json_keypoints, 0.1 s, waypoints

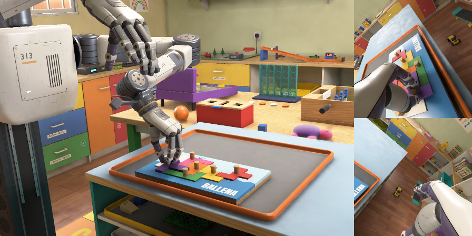R 609 -123 338, 0 0 -100, 100 0 0, 96, tips 15 -12 123, 21 106 124, 4 106 125, -13 107 122, -28 104 102. L 498 98 50, 0 0 -100, -99 -13 0, 5, tips 15 -36 124, 24 -55 125, 6 -57 125, -10 -42 58, -22 -41 53. Camera 1130 -653 431, -59 76 -26, 80 60 -6
{"right": {"points": [609.5, -123.2, 457.9, 551.4, -123.2, 338.0, 667.4, -123.2, 337.9], "thumb": [14.9, -12.0, 123.1], "index": [21.1, 105.6, 124.2], "middle": [3.9, 106.3, 125.3], "ring": [-12.5, 106.7, 121.6], "little": [-28.1, 104.4, 102.2]}, "left": {"points": [497.7, 97.7, 170.3, 485.6, 95.9, 50.3, 510.4, 99.3, 50.4], "thumb": [15.2, -36.0, 124.3], "index": [24.2, -54.8, 125.5], "middle": [6.1, -57.2, 125.3], "ring": [-10.0, -42.3, 58.1], "little": [-21.7, -40.8, 52.8]}}

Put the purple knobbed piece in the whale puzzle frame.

{"right": {"points": [609.5, -123.0, 458.7, 551.6, -123.0, 338.7, 667.6, -123.0, 338.7]}, "left": {"points": [497.7, 97.7, 165.4, 488.0, 96.1, 45.4, 507.8, 98.7, 45.4], "thumb": [15.4, -42.1, 122.0], "index": [23.5, -52.0, 124.5], "middle": [6.1, -55.9, 124.9], "ring": [-10.1, -42.5, 57.9], "little": [-21.4, -40.8, 52.7]}}
